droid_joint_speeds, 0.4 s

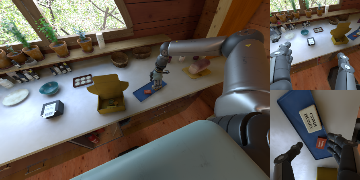R joints 106 54 -125 94 -61 8 -46, 555 -362 87, 8 7 -99, -99 7 -8, 69, tips 0 -44 145, 23 43 147, 0 43 147, -23 42 146. L joints 112 146 -52 137 -76 44 171, 241 470 428, 82 -24 -52, -33 -94 -9, 126, tips 0 76 145, 23 -74 147, 0 -74 147, -23 -74 147. Torso joints 714. Base. Head -21 51. Camera 122 -28 658, 58 -23 -78, -36 -93 0

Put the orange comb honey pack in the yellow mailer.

[-0.11, -0.24, -0.12, -0.60, -0.19, 0.31, -0.92, 0.45, 0.000, 0.000, 0.000, 0.000, 0.000, 0.000, 0.000, 0.000, 0.000, 0.000, 0.000, 0.000, 0.00, 0.01, 0.00, 0.00, 0.00, 0.00, -0.01, 0.00, 0.000, 0.000, 0.000, 0.000, 0.000, 0.000, 0.000, 0.000, 0.000, 0.000, 0.000, 0.000, 0.002, 0.000, 0.000, 0.000, 0.00, 0.00]
